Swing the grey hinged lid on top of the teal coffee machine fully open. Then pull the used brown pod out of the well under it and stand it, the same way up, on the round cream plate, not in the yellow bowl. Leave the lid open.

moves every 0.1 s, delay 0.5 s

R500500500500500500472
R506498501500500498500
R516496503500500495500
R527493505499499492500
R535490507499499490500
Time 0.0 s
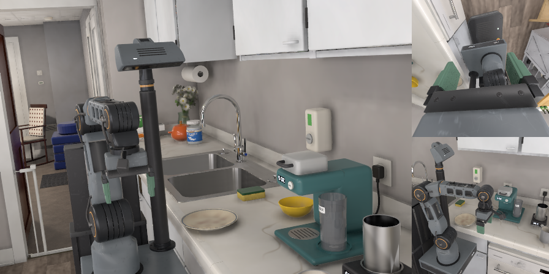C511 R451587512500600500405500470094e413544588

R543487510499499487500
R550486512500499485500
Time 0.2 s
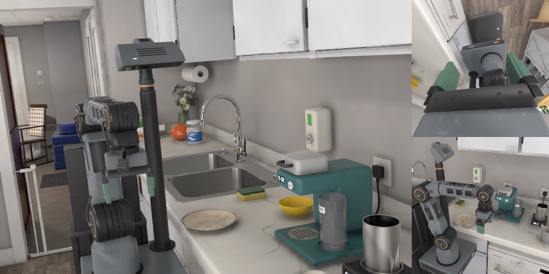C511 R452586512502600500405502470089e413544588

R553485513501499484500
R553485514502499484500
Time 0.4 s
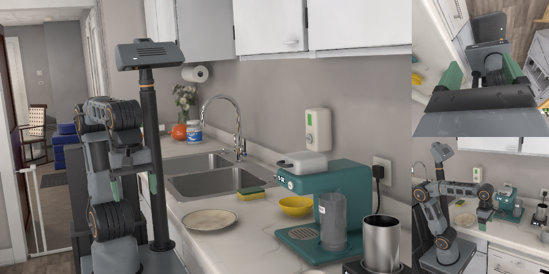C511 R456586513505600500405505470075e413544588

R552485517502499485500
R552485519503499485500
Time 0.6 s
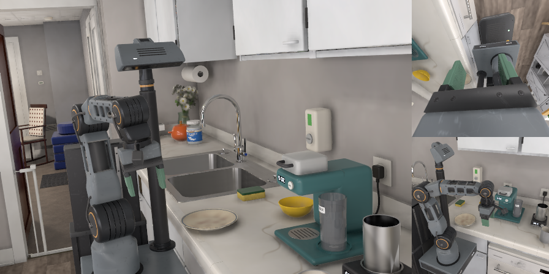C511 R464583515513599499406513469066e412544587

R551485520505499485500
R551484521506499485500
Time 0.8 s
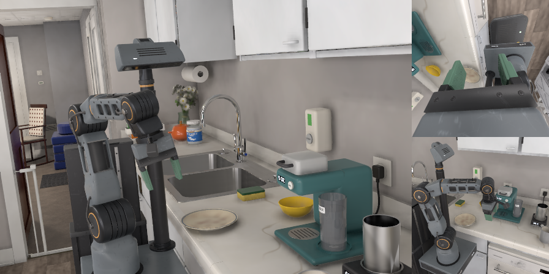C511 R475580518525597500408523468066e410544585

R550484522506500485500
R549485523507500486500
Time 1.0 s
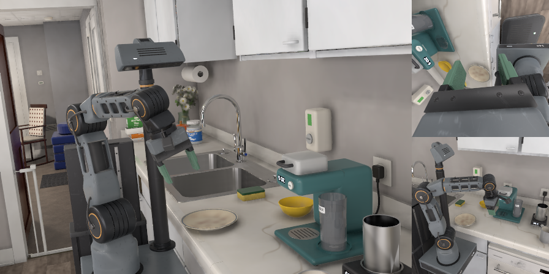C511 R487577522535594502411534468066e410543582

R548486525507499487500
R548488526508499487500
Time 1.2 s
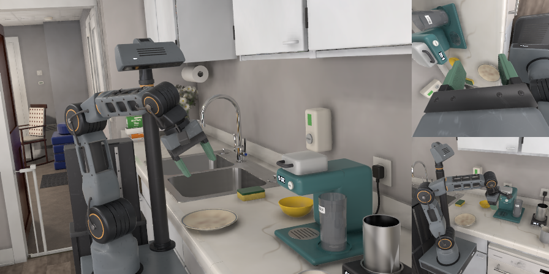C511 R498573527545589505416544469066e410543579

R543496522507499487500
R536506517506499487500
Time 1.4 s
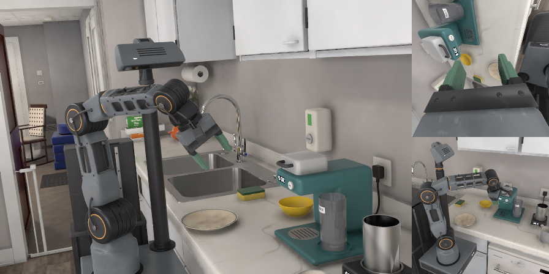C511 R509570533554584510421554471066e412542576

R526512511505499489500
R517513506503500492500
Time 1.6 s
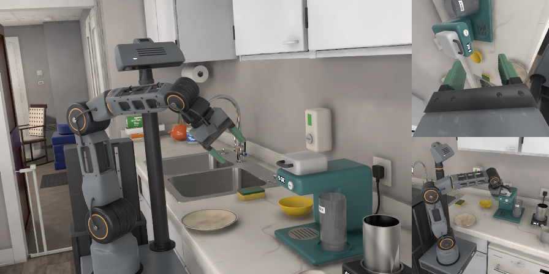C511 R519567538561578514426563474066e414541573

R510510502501500495500
R504505501
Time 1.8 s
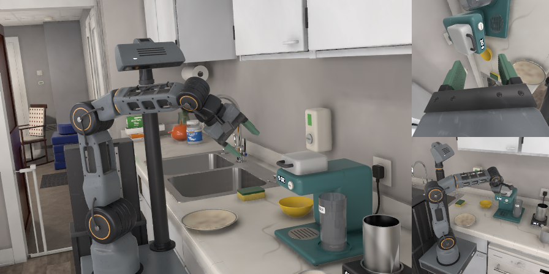C511 R529565544568571519433570478066e418541571

hold
hold
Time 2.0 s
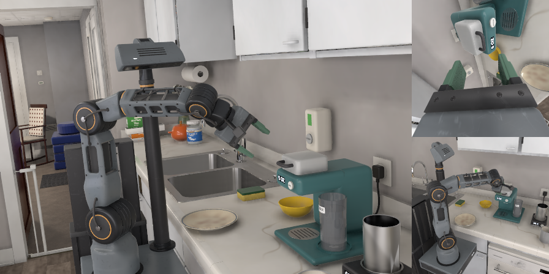C511 R537568549574563523440578481066e421541569

R501501499
R506506501
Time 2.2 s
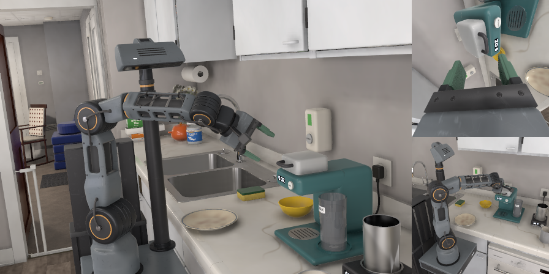C511 R539570549577560524443580482066e422541568

R512512503
R517516504
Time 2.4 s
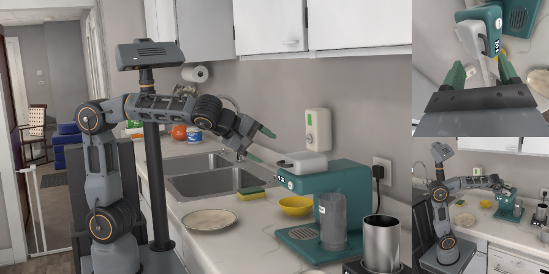C511 R540570549577559524443581482066e422541568

R519517504
R519515504500500499500
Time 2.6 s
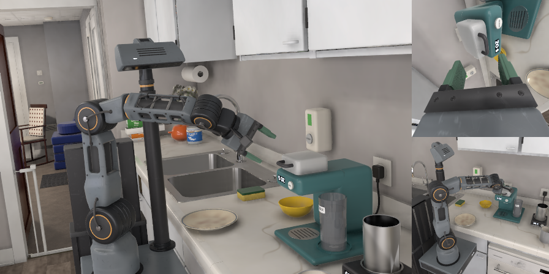C511 R540570549577559524444581482066e422541568

R518511504
R515506504
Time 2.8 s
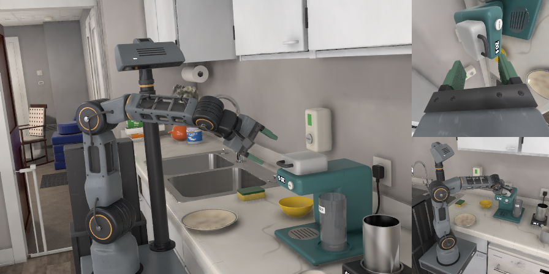C511 R541572550577559524444581482066e423541568

R512502503
R510498503
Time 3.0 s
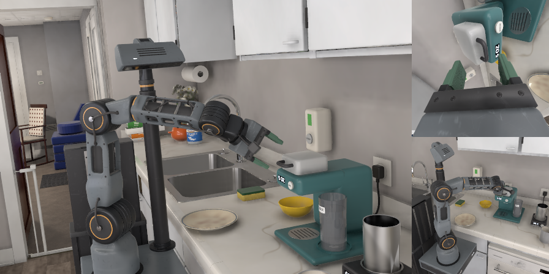C511 R546577551577559524443580482066e427541566

R508495502
R505490501
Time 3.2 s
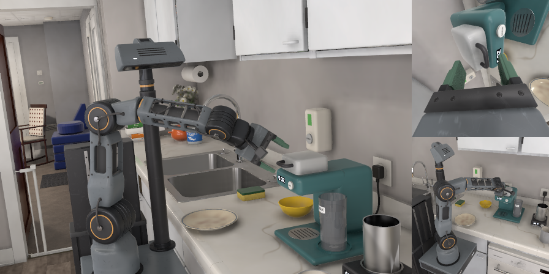C511 R549579552577559524444581482066e429541566

R502487501
R503482501
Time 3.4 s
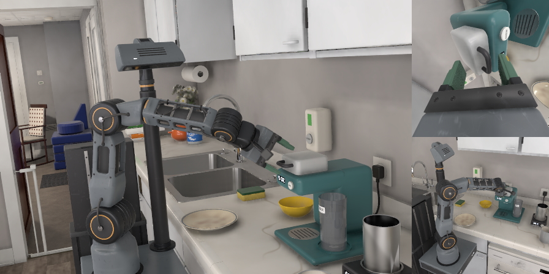C511 R553580553577559524444581482066e432541565

R505478501
R509474502501500499500
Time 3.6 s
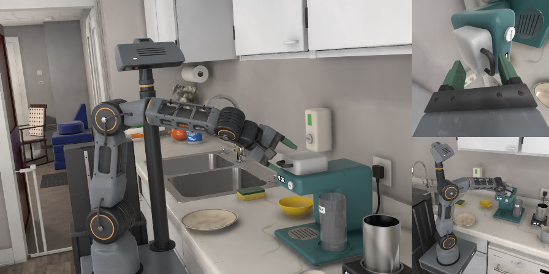C511 R555579554577559524444581482066e434542565

R513471503501500497500
R516471505501500496500
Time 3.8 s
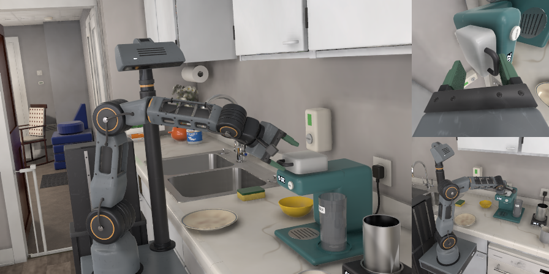C511 R556577554577559524444581482066e435542565

R519473505501500496500
R523475506501500496500
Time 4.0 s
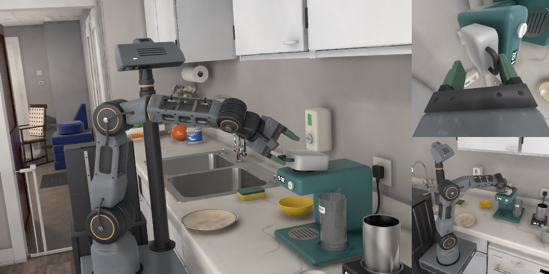C511 R556573554577559524444581482066e435542564

R527478507501500496500
R528483507501500495500
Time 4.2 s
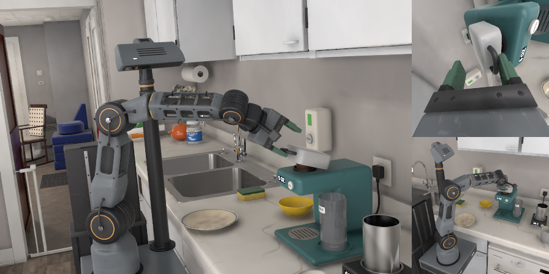C511 R559567555578558525445582483066e437542564

R530487507501500495500
R530491508501500496500
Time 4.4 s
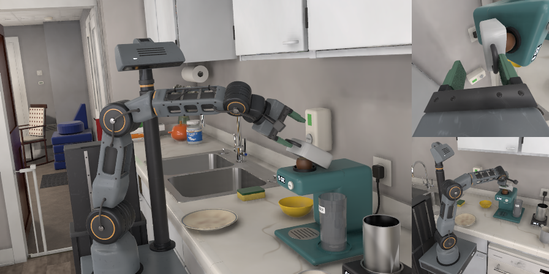C511 R564559557580555525448584484066e442543563

R529495508501500496500
R525498507
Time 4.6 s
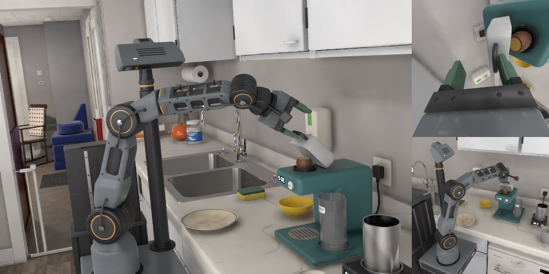C511 R569554558581552526450585484066e447545563

R521500505500500498500
R515501503
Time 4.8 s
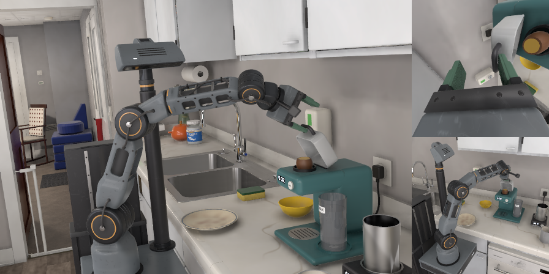C511 R576551560583549526453587485066e453547562

R509501502
R505501501
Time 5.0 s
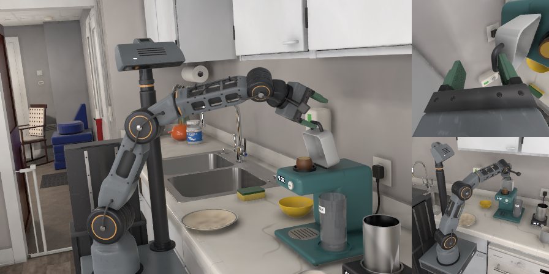C511 R582550563584547527455588486066e459550562

R503500501
hold
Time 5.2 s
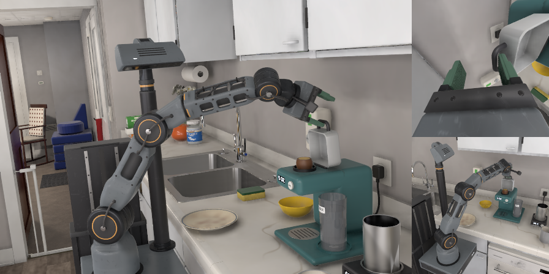C511 R586550564584546527456589486066e462551562

hold
R492501498497497501500
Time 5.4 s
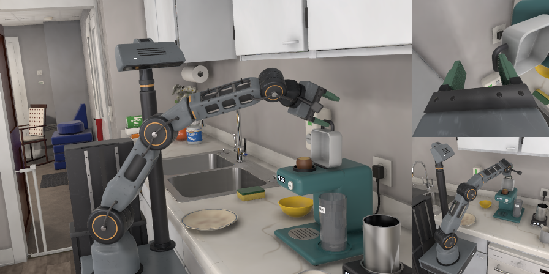C511 R589550564585546527456589486066e466554562

R483501496494493502500
R477501495492490502500
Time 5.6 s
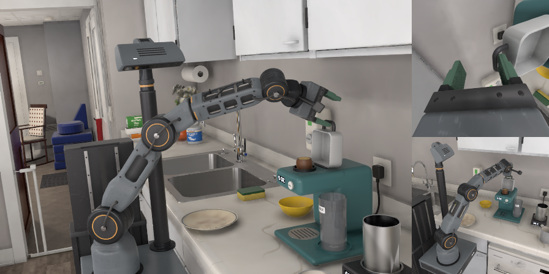C511 R590551565585546527456589486066e468555562

R478503495490488503500
R480506496488487504500
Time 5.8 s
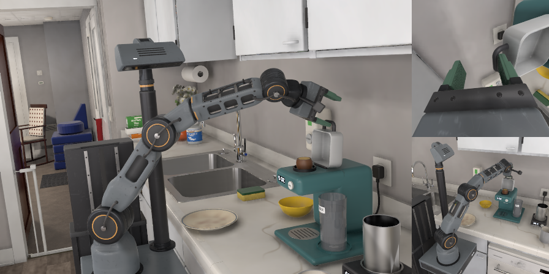C511 R590551565585546527456589486066e468555562

R482508496488487505500
R483509496488487505500
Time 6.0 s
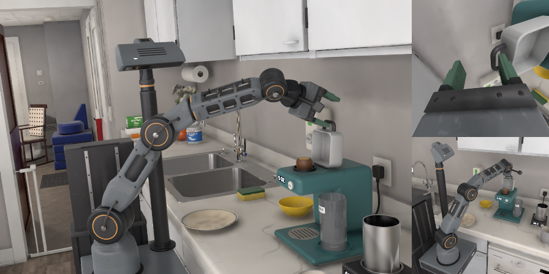C511 R586551564583548529456588480066e465553561

R485509497487486504500
R488510498487486504500
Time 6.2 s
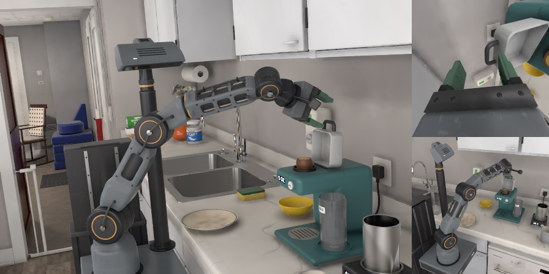C511 R583551563581550531457586472066e463552561

R491509498488487505500
R493510497488487505500
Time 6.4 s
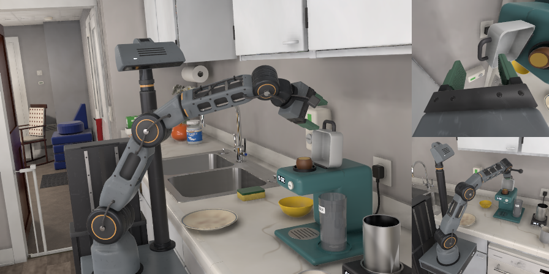C511 R578553562576556534458582460066e461551560

R493510498488487504500
R493511498488486504500
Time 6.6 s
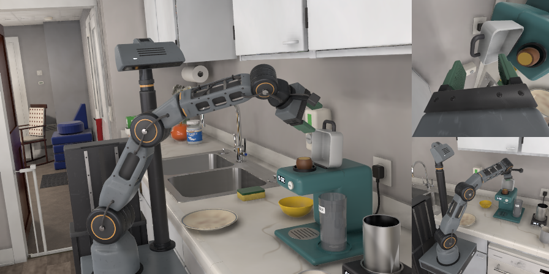C511 R574555561569562536462574445066e461551560

R495510499488486504500
R496511498487487505500
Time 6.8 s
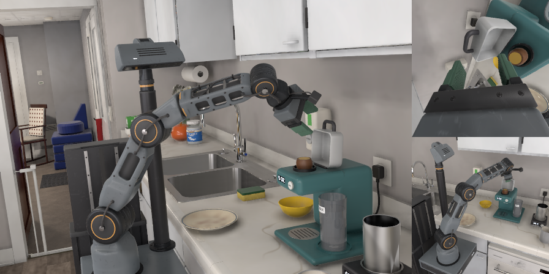C511 R572557560565566537465569437066e461551559

R496510499487487505500
R496510499488487504500
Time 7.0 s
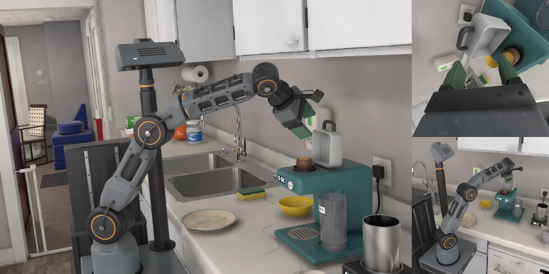C511 R571560560558573536471560425066e464553559

R497510498488486504500
R497509498488487504500
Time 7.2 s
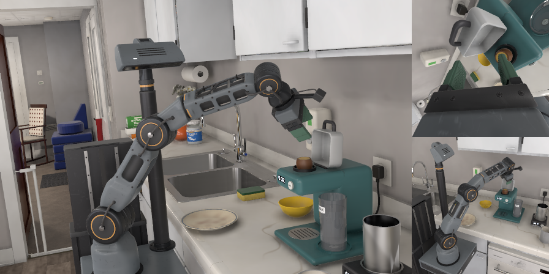C511 R570561559554577535477554419066e465553558

R497510498488487504500
R497510498488487504500
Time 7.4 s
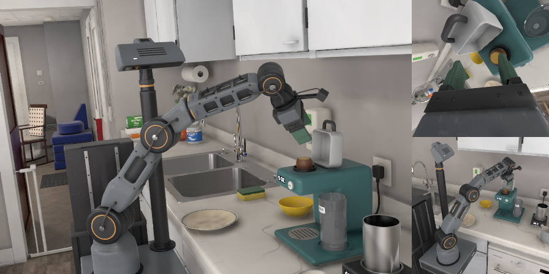C511 R569564559546583532486542410066e469556558

R498510498488487505500
R498509499488487504500
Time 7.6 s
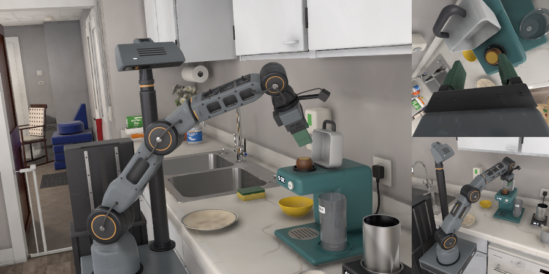C511 R568566559543586529492536407066e470557558

R498509499488488504500
R498507499490490503500
